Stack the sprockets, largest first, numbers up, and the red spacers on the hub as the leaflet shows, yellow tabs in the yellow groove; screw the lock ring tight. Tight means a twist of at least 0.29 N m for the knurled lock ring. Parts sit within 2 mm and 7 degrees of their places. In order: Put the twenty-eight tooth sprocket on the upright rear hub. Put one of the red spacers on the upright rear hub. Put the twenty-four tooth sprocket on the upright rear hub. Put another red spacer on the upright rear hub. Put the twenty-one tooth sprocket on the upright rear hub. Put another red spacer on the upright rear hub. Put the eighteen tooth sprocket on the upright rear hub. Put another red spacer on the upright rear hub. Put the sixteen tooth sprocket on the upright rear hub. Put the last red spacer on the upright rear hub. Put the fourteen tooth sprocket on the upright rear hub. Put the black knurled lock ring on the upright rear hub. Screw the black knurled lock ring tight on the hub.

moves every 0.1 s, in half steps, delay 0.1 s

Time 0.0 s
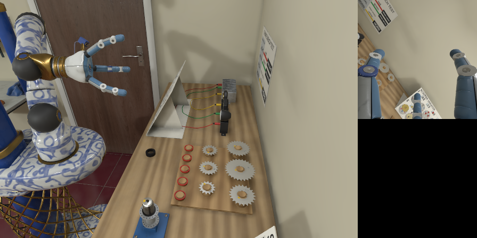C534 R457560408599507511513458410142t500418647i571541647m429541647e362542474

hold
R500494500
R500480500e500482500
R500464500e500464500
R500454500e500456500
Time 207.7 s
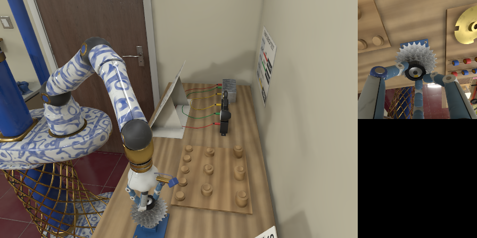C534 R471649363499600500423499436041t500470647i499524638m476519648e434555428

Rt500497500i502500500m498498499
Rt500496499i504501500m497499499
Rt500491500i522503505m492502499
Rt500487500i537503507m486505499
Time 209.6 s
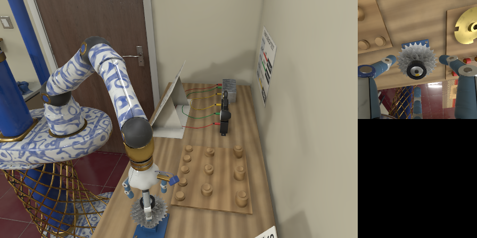C534 R471645363499600500424499435100t500442647i551530646m450529647e433554429

R500472500
R500474500496500495500
R498476501490500489500
R495470504483500482500
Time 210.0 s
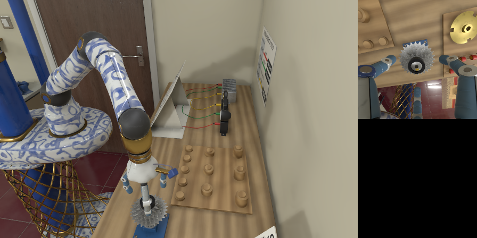C534 R471640363503600497424500435100t500442647i551530646m450529647e431549431

R495460504478500478500
R495452504475502477500
R495450504477500476500
R495454504477500476500
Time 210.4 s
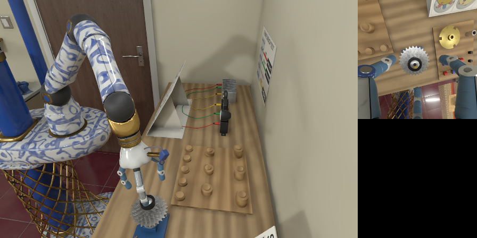C534 R470631363520596480424503435100t500442647i551530646m450529647e421537440

R495462504477500476500
R498474505480500479500
R497484503484500484500
R498492501490500491500
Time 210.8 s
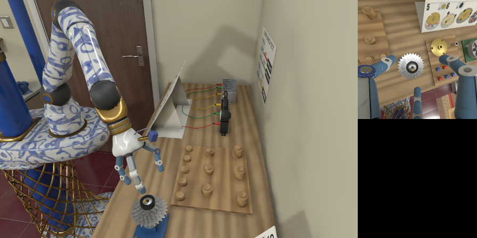C534 R470624364535587466424505435100t500442647i551530646m450529647e410529444

hold
hold
hold
hold
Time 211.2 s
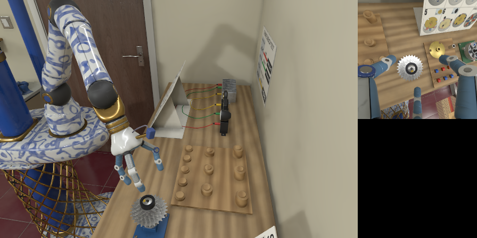C534 R470624364536587465424505435100t500442647i551530646m450529647e409529445

hold
hold
hold
hold
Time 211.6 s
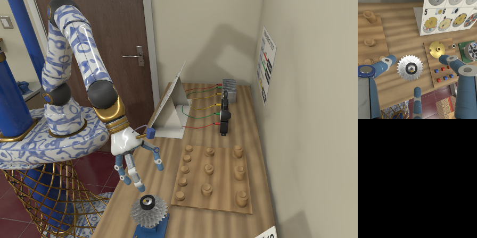C534 R470624364536587465424505435100t500442647i551530646m450529647e409529445

hold
hold
hold
hold
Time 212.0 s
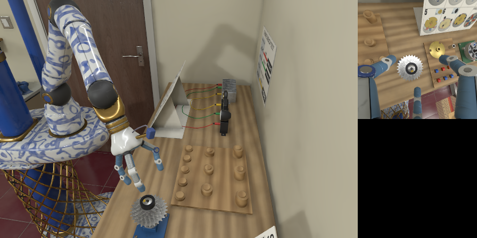C534 R470624364536587465424505435100t500442647i551530646m450529647e409529445

done
